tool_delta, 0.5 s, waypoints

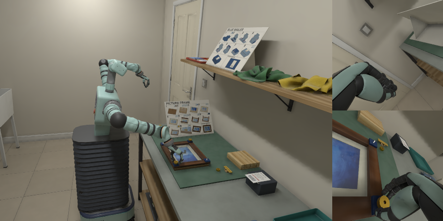R 101 736 1185, -1 100 1, 91 1 -42, 27, tips 11 19 105, 20 58 105, 5 58 105. L -168 479 2066, 1 100 0, -96 1 -27, 0, tips 12 -36 104, 20 -41 105, 6 -43 105. Base. Camera 1635, 2 33 95, 100 -5 0

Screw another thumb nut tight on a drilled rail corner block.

R498501500499499386501t501500500i500500500m500500500 L499499501500500500500t500497499i499502500m500502499 B500500500
